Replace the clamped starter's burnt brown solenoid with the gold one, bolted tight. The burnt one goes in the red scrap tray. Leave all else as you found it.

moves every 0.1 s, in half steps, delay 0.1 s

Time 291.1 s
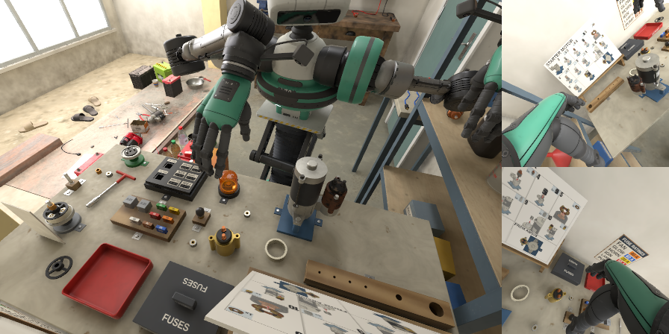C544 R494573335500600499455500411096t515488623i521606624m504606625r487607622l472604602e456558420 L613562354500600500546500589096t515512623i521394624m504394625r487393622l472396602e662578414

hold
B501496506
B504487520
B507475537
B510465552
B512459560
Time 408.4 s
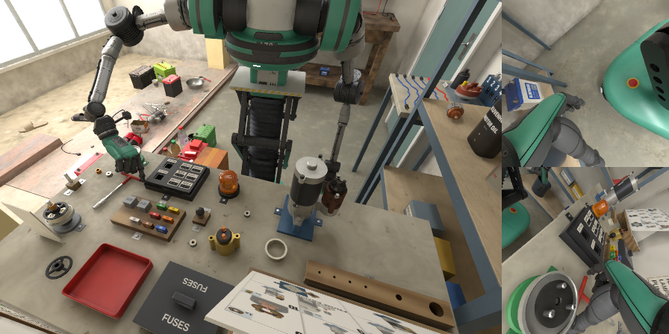C544 R401643389488596473592500460068t514490624i515603625m506543574r490541565l479539559e392552480 L593738443509588546516453587096t515512623i521394624m504394625r487393622l472396602e600606470

R500430500
R503420500
R502436499
R500470500
hold
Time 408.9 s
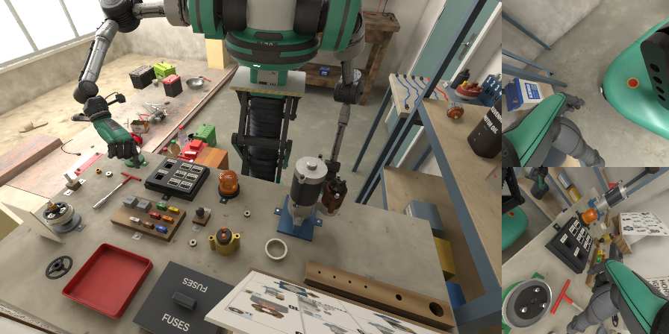C544 R401627389488596473592501460068t514491624i515603625m506543574r490540566l479539560e391543483 L593738443509588546516453587096t515512623i521394624m504394625r487393622l472396602e600606470

hold
hold
hold
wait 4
R498500501i502501500m500500505
Rt501499500i504502500m499503523
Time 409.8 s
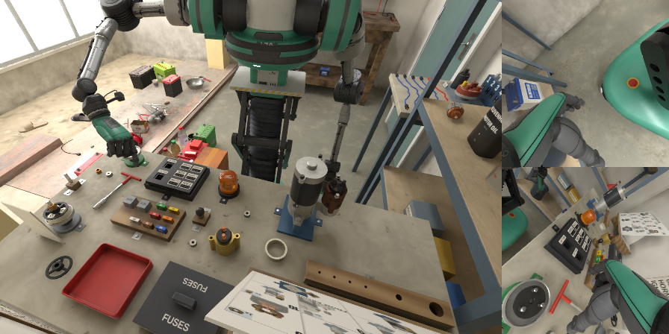C544 R401627389488596473592500460068t514491624i515603625m506543574r490540566l479539560e391543483 L593738443509588546516453587096t515512623i521394624m504394625r487393622l472396602e600606470

R500500500t501498499i507502500m498525543
Rt500497499i507502500m499557543
Rm501558526
Rm502535507
Rm501515500
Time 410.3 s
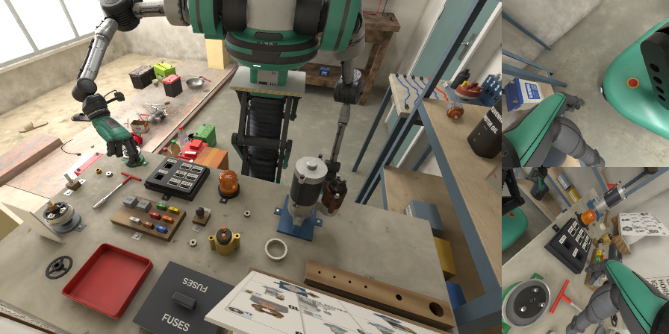C544 R401627390488596473592500460096t515488623i524605625m505598626r490540566l479539560e391543483 L593738443509588546516453587096t515512623i521394624m504394625r487393622l472396602e600606470

hold
R506490498t500503501i500496501m500497500
R528452491t500509502i500491501m500489500
R555418483499504498500t500511501i500489500
R577414479500510497500t500512500m500489499
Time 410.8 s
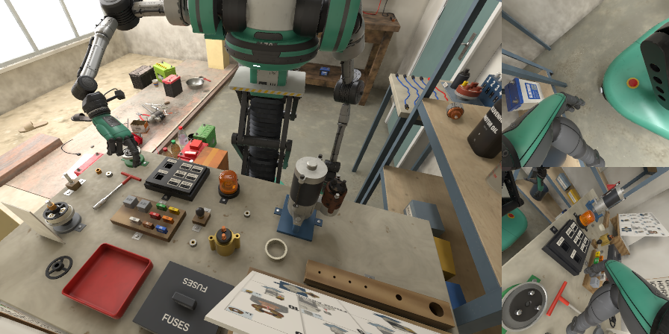C544 R405620388488596473591500460089t515493624i524597627m506598626r490540566l479539560e391539485 L593738442509588546516453587096t515512623i521394624m504394625r487393622l472396602e600606470

R591426474504516495500t500511500i500492499m500490500
R601444468505522494500t500505500i500495500m500495500
R609456465506528491500i500499500m501500500
R613462464506532488500t501512500i500495500m500495499r500500499l500500499
R613462464506532488500t500502500i500498500m500498500r500500501l501500500
